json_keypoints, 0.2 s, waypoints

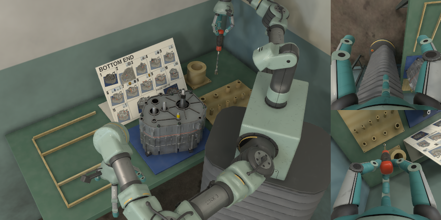R 338 -617 293, -4 31 -95, 100 -4 -6, 21, tips 0 -18 146, 16 10 146, -15 9 145. L 409 367 313, 0 0 -100, 98 -19 0, 142, tips 0 82 146, 71 -41 147, -71 -41 147. Base. Camera 53 927 1295, 24 -67 -70, -94 -35 0
{"right": {"points": [343.4, -653.8, 407.4, 317.7, -615.8, 294.6, 358.2, -617.4, 292.2], "thumb": [0.0, -18.1, 145.6], "index": [16.5, 9.9, 145.6], "middle": [-15.1, 9.0, 144.8]}, "left": {"points": [408.2, 367.5, 432.8, 488.2, 351.5, 313.1, 329.2, 382.6, 312.4], "thumb": [0.0, 81.7, 146.4], "index": [70.6, -40.9, 146.8], "middle": [-71.4, -41.3, 146.8]}, "base": [0.0, 0.0, 0.000]}

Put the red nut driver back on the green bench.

{"right": {"points": [318.9, -705.7, 369.1, 299.7, -659.2, 259.4, 325.0, -664.5, 255.8], "thumb": [0.0, -13.6, 143.8], "index": [9.6, 5.7, 141.8], "middle": [-10.8, 6.1, 143.0]}, "left": {"points": [408.3, 367.7, 432.7, 488.3, 351.6, 313.0, 329.2, 382.8, 312.3], "thumb": [0.0, 81.7, 146.8], "index": [70.5, -40.8, 146.8], "middle": [-71.1, -40.8, 146.7]}, "base": [0.0, -0.1, 0.000]}
